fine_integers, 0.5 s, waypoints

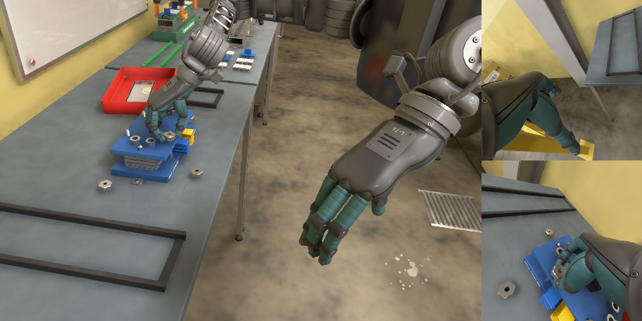R 514 -291 87, -2 1 -100, 97 -23 -2, 20, tips 13 29 124, 24 65 125, 6 62 124, -10 43 55. L 496 234 229, 0 0 -100, -100 0 0, 96, tips 15 12 123, 21 -106 124, 4 -106 125, -12 -107 122. Base. Camera 792 433 533, -46 -69 -56, -85 53 5
51427,-29090,8695,-24462,-19348,113,1996,1285,2882,12380,2448,6519,12500,589,6236,12379,-1041,4288,5543,49567,23371,22856,22209,-22204,0,9600,1512,1200,12309,2107,-10567,12423,401,-10620,12530,-1250,-10690,12154,0,0,0

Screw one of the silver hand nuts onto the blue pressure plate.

51611,-28880,8569,-31024,-4377,92,487,1952,4917,11729,2228,5474,12208,581,5666,12192,-1039,4298,5527,49620,23482,22906,22212,-22210,0,9600,1512,1200,12309,2107,-10567,12423,401,-10620,12530,-1250,-10690,12154,1,-4,2
